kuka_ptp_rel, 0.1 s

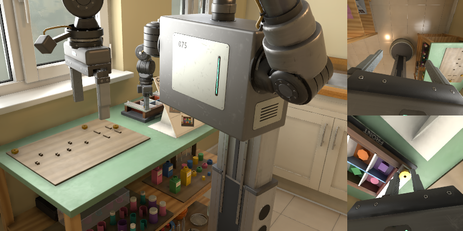R joints 92 145 -120 83 -61 2 54, -161 -694 82, 0 0 -100, 44 90 0, 29. L joints 150 -3 -135 104 -29 49 -160, 457 34 452, 0 0 -100, 0 -100 0, 110. Torso joints 871. Base. Camera 716 633 693, -58 -72 -38, -79 62 2

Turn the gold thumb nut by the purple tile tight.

R: PTP_REL {A1 0.00, A2 -0.07, A3 -0.01, A4 0.02, A5 -0.02, A6 -0.03, A7 0.08}
R: GRIP(41.4)
L: PTP_REL {A1 -0.09, A2 -0.07, A3 -0.06, A4 -0.16, A5 0.00, A6 0.06, A7 -0.07}
